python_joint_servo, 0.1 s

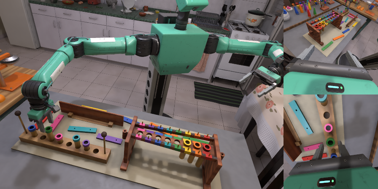R joints 93 93 -98 72 -88 85 -82, 406 -805 151, 0 0 -100, 87 -49 0, 50. L joints 99 64 -88 109 135 -58 -49, 544 186 358, 6 -81 -59, -100 -7 0, 110. Torso joints 618. Base. Camera 1070 -603 811, -75 29 -60, 29 95 10
right.servo_j([1.617, 1.627, -1.713, 1.252, -1.541, 1.476, -1.433])
right.gripper.move(0.050)
left.servo_j([1.723, 1.125, -1.537, 1.910, 2.357, -1.011, -0.858])
left.gripper.move(0.110)
torso.move(0.618)
base.move(0.000, 0.000, 0.000)

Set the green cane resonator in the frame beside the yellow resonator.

right.servo_j([1.611, 1.627, -1.717, 1.253, -1.538, 1.468, -1.432])
